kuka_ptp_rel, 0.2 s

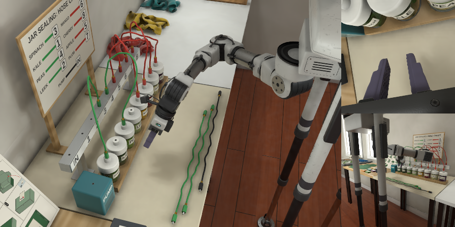R joints 48 79 -91 128 63 -71 80, 680 188 935, 36 37 -86, 9 -93 -36, 26. Torso joints 683. Base. Camera 381 1006 1896, 19 -70 -69, -97 -26 0

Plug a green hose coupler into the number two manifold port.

PTP_REL {A1 -3.62, A2 -2.32, A3 1.72, A4 -4.25, A5 10.71, A6 -1.45, A7 1.55}
